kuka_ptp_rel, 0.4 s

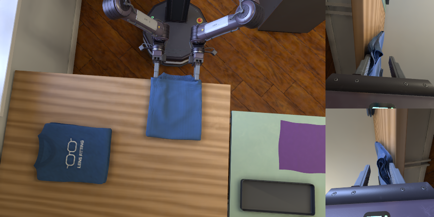R joints 95 10 -141 106 -53 -91 103, 561 -101 839, 99 0 -12, -12 0 -99, 45. L joints 96 10 -143 107 -50 -91 102, 559 109 839, 99 0 -11, 11 0 99, 44. Torso joints 650. Base. Camera 907 -52 2074, -14 0 -99, -7 100 1

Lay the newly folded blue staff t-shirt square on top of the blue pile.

R: PTP_REL {A1 2.16, A2 -2.21, A3 -2.27, A4 -0.83, A5 0.87, A6 3.14, A7 1.73}
L: PTP_REL {A1 1.22, A2 -1.09, A3 -0.82, A4 -0.94, A5 0.52, A6 2.69, A7 0.87}
